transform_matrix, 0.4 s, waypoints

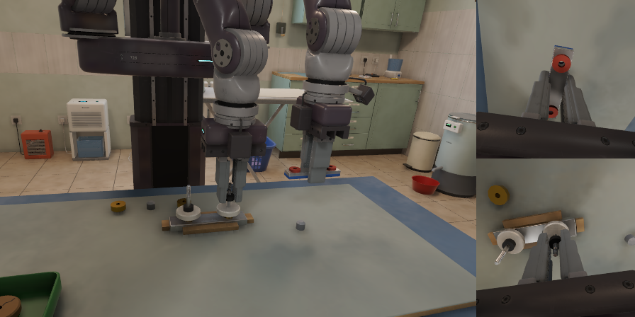R 471 57 66, -1 -1 -100, -1 100 -1, 16. L 487 198 102, 0 0 -100, 100 1 0, 19. Base. Camera 952 -72 308, -90 26 -34, 26 96 6
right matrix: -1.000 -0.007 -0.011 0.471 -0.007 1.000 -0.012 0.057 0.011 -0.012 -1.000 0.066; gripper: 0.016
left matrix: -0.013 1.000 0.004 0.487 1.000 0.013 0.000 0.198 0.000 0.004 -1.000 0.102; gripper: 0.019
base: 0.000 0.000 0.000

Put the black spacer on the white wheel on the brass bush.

right matrix: -1.000 -0.007 -0.007 0.472 -0.007 1.000 -0.009 0.057 0.007 -0.009 -1.000 0.052; gripper: 0.000
left matrix: -0.013 1.000 0.004 0.487 1.000 0.013 0.001 0.198 0.001 0.004 -1.000 0.103; gripper: 0.000
